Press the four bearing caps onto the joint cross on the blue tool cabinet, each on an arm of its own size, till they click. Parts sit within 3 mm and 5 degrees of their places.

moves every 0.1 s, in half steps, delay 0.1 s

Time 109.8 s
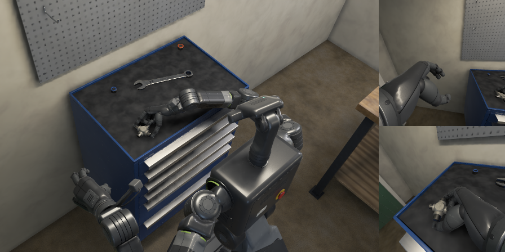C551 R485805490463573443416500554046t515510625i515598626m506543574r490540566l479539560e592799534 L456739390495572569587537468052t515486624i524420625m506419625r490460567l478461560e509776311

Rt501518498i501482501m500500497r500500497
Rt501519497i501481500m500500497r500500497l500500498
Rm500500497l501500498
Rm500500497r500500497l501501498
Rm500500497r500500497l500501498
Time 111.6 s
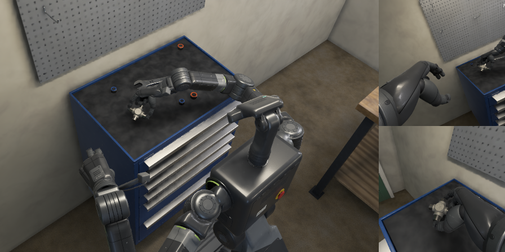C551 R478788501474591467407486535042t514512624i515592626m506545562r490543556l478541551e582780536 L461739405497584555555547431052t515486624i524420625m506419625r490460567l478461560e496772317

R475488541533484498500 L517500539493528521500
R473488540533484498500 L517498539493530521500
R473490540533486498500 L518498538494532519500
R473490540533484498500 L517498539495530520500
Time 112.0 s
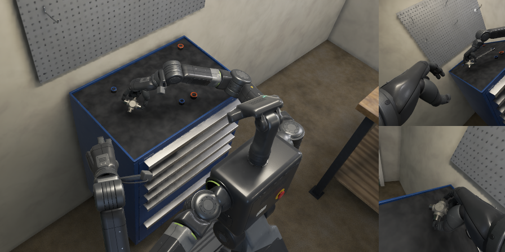C551 R472787510479597487404481519042t515512624i515592626m506545562r490543556l478541551e578773534 L464740413495586550530549418052t515486624i524420625m506419625r490460567l478461560e489770321

R475490541534484501500 L517500539497530521500
R475492541534484501500 L519500540497532521500
R475492541533484498500 L520498539495532520500
R473494540533484498500 L520498539498530520500
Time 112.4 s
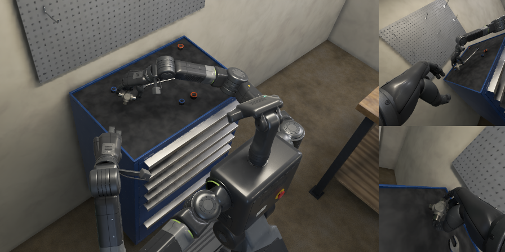C551 R465786520480597509402480502042t515512624i515592626m506545562r490543556l478541551e573768531 L467740421493587549503549413052t515486624i524420625m506419625r490460567l478461560e483767326

R475496541533484498500 L517500539498530520500
R476496539533484498500 L520500539500532521500
R476498539533484498500 L520498539500532521500
R476500539532484500500 L520498539503530520500
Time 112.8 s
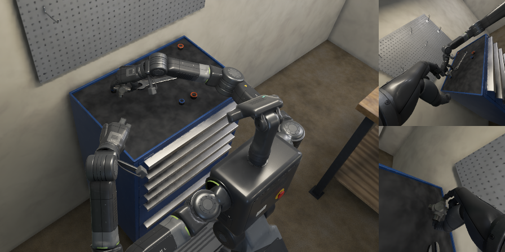C551 R460786529480594528402483487042t516512624i515592626m506545562r490543556l478541551e568765528 L470741429492587549478547414052t515486624i524420625m506419625r490460567l478461560e477764332

R477500537534484501500 L519500540505532519500
R478504536535484499500 L519500540505532519500
R479510534533484498500e484496484 L520500539506530517500
R482516531532484500500e485502489 L519500536507530516500
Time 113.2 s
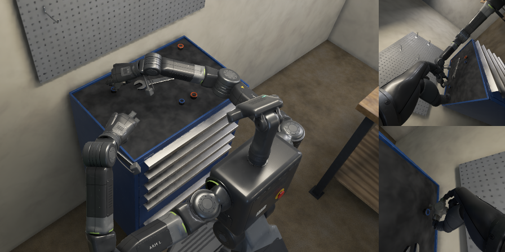C551 R454787538476584548405489472042t516512625i515592626m506545562r490543556l478541551e564764524 L473741438491584553452543424052t515486624i524420625m506419625r490460567l478461560e471762339

R485518526531484499500e485508489 L516500532508526514500
R487518523528486500500e487510490 L513500526507520511500
R491514516522490498500e492506491 L511498518504514509500
R498508508514494499500 L508496509503508506500
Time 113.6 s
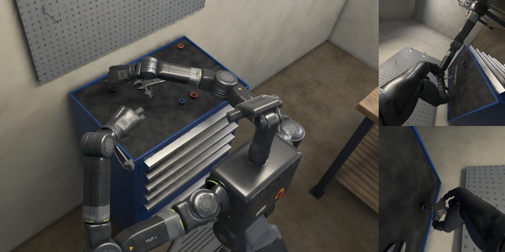C551 R449791545471572563409499459042t517512625i515592626m506545562r490543556l478541551e561765522 L476741445494580559434541437052t515486624i524420625m506419625r490460567l478461560e467760345

R501500503
L504498500500502500500
Rt499519497
L504498500500500500500
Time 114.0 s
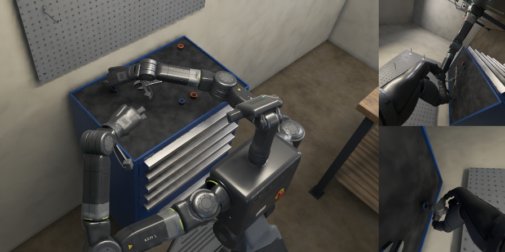C551 R448793546470568567410502457042t517512625i515592626m506545562r490543556l478541551e561766521 L477741447494579560430540440052t515486624i524420625m506419625r490460567l478461560e466760346

hold
hold
R506494497
hold
hold
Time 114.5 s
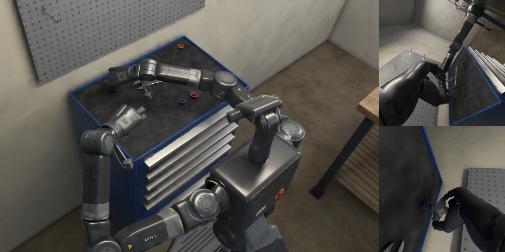C551 R448793546470568567410502457041t516512624i516592626m506545562r490543556l478541551e561766522 L477741447494579560430540441052t515486624i524420625m506419625r490460567l478461560e466760346

hold
R504502498 L503498499
R503508495498500499500
R505510496
R504506498
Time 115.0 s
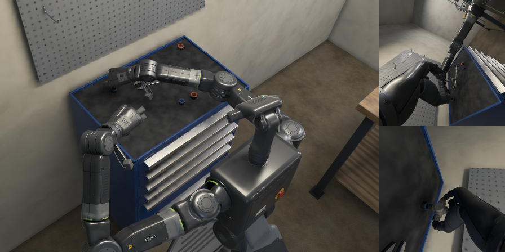C551 R448794546470568567410502457042t516512624i516592626m506545562r490543556l478541551e561766522 L477741447494579560430540441052t515486624i524420625m506419625r490460567l478461560e466760346

R503506499t498519498
R503504499
R504502498
hold
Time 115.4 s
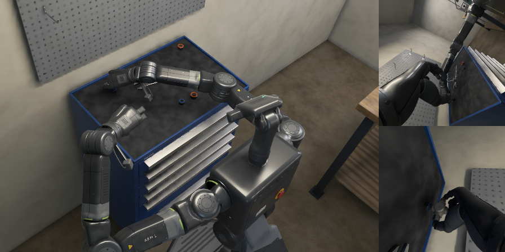C551 R448796546470569566410502457042t515512624i516592626m506545562r490543556l478541551e561768522 L477741447494579560430540440052t515486624i524420625m506419625r490460567l478461560e466760346

hold
R504494500
hold
hold
R503506499t502530494i502469498m500500501
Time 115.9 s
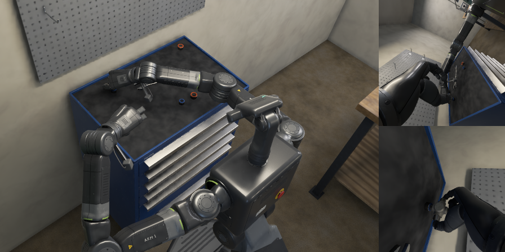C551 R448797546470569566410502457042t515512625i516592626m506545562r490543556l478541551e561768522 L477741447494579560430540440052t515486624i524420625m506419625r490460567l478461560e466760346

R503516499t503542488i503457493
R504524498i503456493
R504524498t504544487i503455492
R504530500m500500499
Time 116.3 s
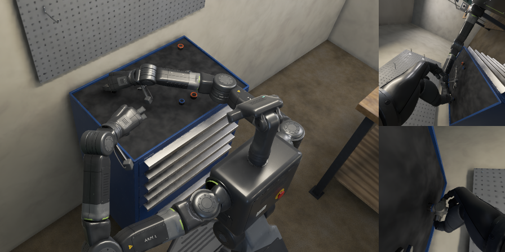C551 R448799545469568566410502457041t511512624i515591626m506545563r490543556l478541551e561769522 L477741447494579560430540441052t515486624i524420625m506419625r490460567l478461560e466760346

R503532502t510544487
R502530504
R502528504t510543487i504454492
R502514504
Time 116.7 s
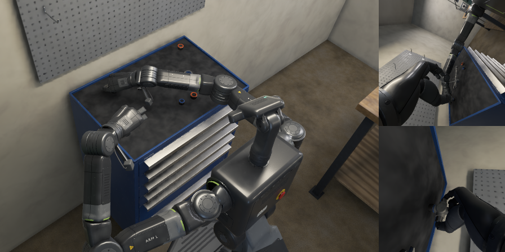C551 R448800545468567567410500457040t507513624i514592626m506545562r490543556l478541551e561771522 L477741446494579561430540441052t515486624i524420625m506419625r490460567l478461560e466760346

R502500504
R502486505
R502476504
R503478499
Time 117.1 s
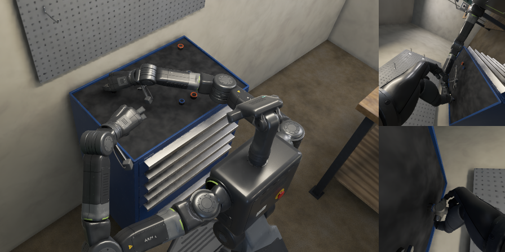C551 R448799545470569566410502457040t512513624i514592626m506545562r490543556l478541551e561770522 L476741447494579560430540440052t515486624i524420625m506419625r490460567l478461560e466760346

R505484496t503543487
hold
hold
R504476500t501540488i505457493
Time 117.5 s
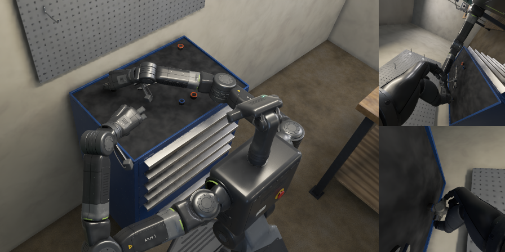C551 R448797545470569566410502457040t513513624i514592626m506545562r490543556l478541551e561768522 L477741447494579560430540441052t515486624i524420625m506419625r490460567l478461560e466760346

R507456499499500502500t499534492i504463496l500501499
R518444496493498505500t499530493i503468497
R535446495482498508500t501527495i501471498e536486530
R551458495474498513500t502525496i501473499e557496546
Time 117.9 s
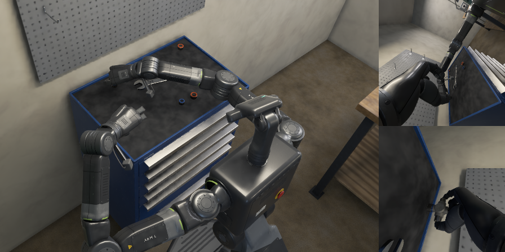C551 R449790545469570564410500456040t510513624i516592626m506545562r490543556l478542551e562766523 L476741447494579560430540441052t515486624i524420625m506419625r490460567l478461560e466760346

R563472494471496516500t502523496i500475499
R568484493466496515500t502523496i500477499
R569480491465496517500t502522497i500478499
R570480489466496515500t502521497
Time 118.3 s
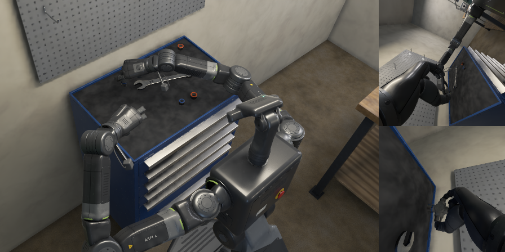C551 R463784543459579545412479457041t510512624i517591626m506545562r490543556l478542551e576768534 L477741447494579560430540441052t515486624i524420625m506419625r490460567l478461560e466760346

R573480488466496515500i500479499 L504498500
R575482489466496515500 L513500514502506501500
R574482491468496516500i500481500 L524506534502514504500
R573482493468496516500t503521498e578530517 L536510557504524505500e478490547
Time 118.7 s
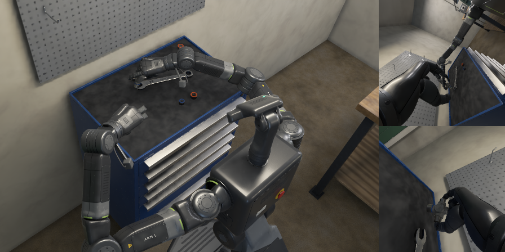C551 R476781540449582527417461461042t510511624i517591626m506545562r490543556l478542551e593775541 L477741448495579561429540442052t515486624i524420625m506419625r490460567l478461560e466760347

R573484493466496515500e576528511 L547514575507530504500e473490565
R572484490465496517500t503521497i499481500e575532506 L553516585510532503500e470494577
R573482488465496517500e575534501 L557518590511532501500
R575482489466494515500e573534497 L558518588511530501500
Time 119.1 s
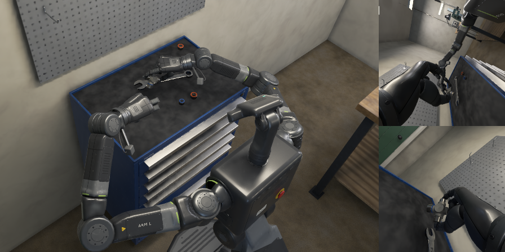C551 R490778538439579506423443470042t510510624i517590626m506545562r490543556l478542551e610781544 L486745463506576565418540460052t515486624i524420625m506419625r490460567l478461560e460758361

R574482491466494515500e573532493 L556518587513530501500
R572484490466496515500 L556520589515530497500
R573484488466496515500 L556520589515530494500
R570486489468496516500 L554518588516528493500
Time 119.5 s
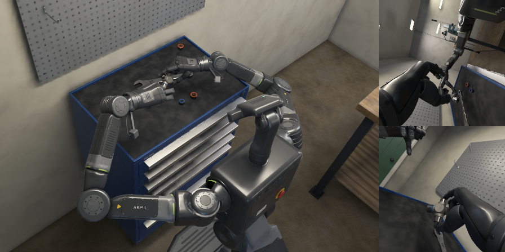C551 R506774535431570485431429484042t510510624i516591626m506545562r490543556l478542551e626788542 L499749483522570568411543484052t515486624i524420625m506419625r490460567l478461560e455760382

R569486488468496516500 L552518587518528492500
R566486489468496516500 L552520587518528492500e523554618
R564486488468496516500 L553522585517528491500e537564622
R560488491468496516500 L553528581515524490500
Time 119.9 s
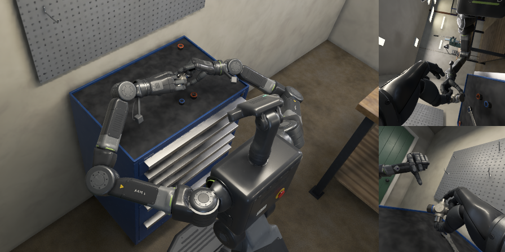C551 R522771532423554466442419503042t510510624i515590626m506545562r490543556l478542551e640795537 L513754506543559569414549512052t515486624i524420625m506419625r490460567l478461560e458770408

R554490489469494515500 L553534573512518491500
R543490490475496511500 L543530554510512494500
R528492491484498507500 L530522533506506497500
R514494492491498504500 L514512512504502498500
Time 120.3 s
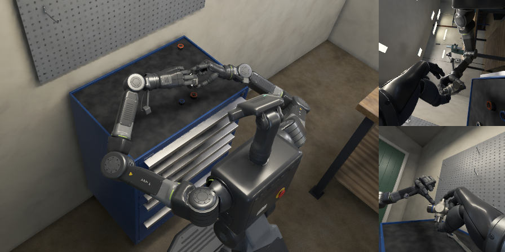C551 R533769531419538455450415518042t509510624i515590626m506545562r490543556l478542551e649803530 L523760520555550567419553527052t515486624i524420625m506419625r490460567l478461560e467780428

hold
L498498496500500500500
L499498497
hold
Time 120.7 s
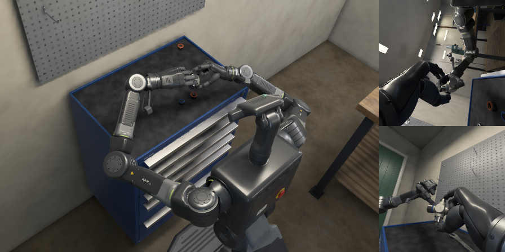C551 R533768530419536453451415520042t509510624i515590626m506545562r490543556l478542551e651805529 L524761522555549567420553527052t515486624i524420625m506419625r490460567l478461560e468781430

hold
hold
R498496496 L499496493
R497496494 L499496490
hold
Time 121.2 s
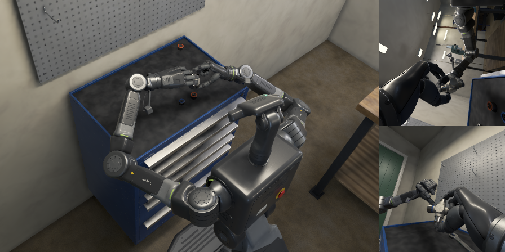C551 R533769530419536453451415520042t509510624i515590626m506545562r490543556l478542551e650805529 L524761522555549567420553527052t515486624i524420625m506419625r490460567l478461560e468781430

hold
hold
L507504504506500501500
L516512512511500504500
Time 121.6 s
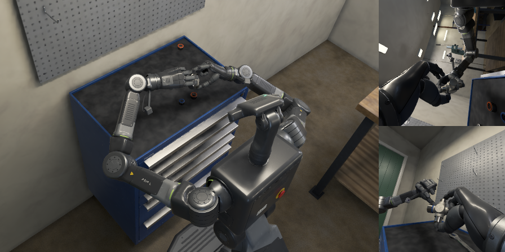C551 R533769530419536453451415520042t509510624i515590626m506545562r490543556l478542551e650805529 L524761521555549567420553527052t515486624i524420625m506419625r490460567l478461560e468781430

L522518517511500504500e509508512
L522518522510500503500
R499496497 L520514521
L518512517t500497500i500503500m500502500
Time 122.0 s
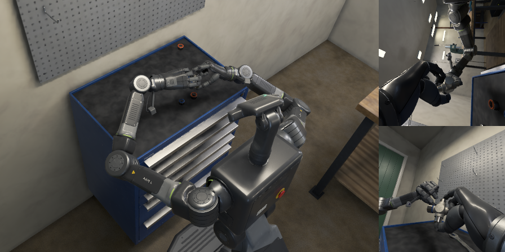C551 R533769530419536453451416520042t509510624i515590626m506545562r490543556l478542551e650805529 L528765525554546571418549531052t515486624i524420625m506419625r490460567l478461560e470783432

L508506509t500491500i500508500m500508500
L503502502t500488500i500512500m500511500
R500496496 L501498498t500489500i500512500m500511500
Lt500490500i500512500m500511500
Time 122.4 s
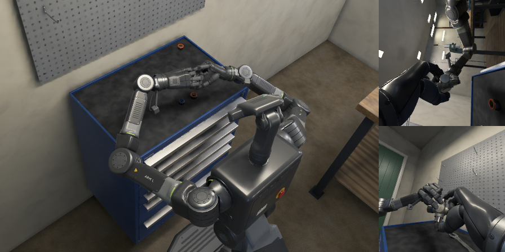C551 R533769530419536453451415520042t509510624i515590626m506545562r490543556l478542551e650805529 L531767528554545571418548532042t515482624i524425625m506424625r490460567l478461560e472784435

Lt500502500i500503500m500510500
Lt501494498i499503499m500501499r500500499l500500499
Lt501485496i498505498m500502498r500500497l501500497
Lt502478493i499508497m500504496
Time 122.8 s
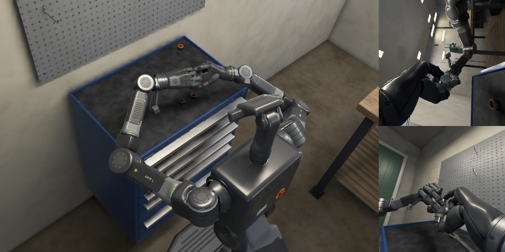C551 R533769530419536453451416520042t508510624i515590626m506545562r490543556l478542551e650805529 L531767529554545571418549532029t515478625i524433626m506434626r490460567l478461560e472784435

Rt504516499i501487500 Lt501480494i499509497m500506497r500500497
Rt501505500i500496500 L500498496502500501500t501480495i499512497m500509497r500500497l501499497
Rt499500500i500501500 Lt501482495r500500497
Rt499499500i499502500 Lr500500497
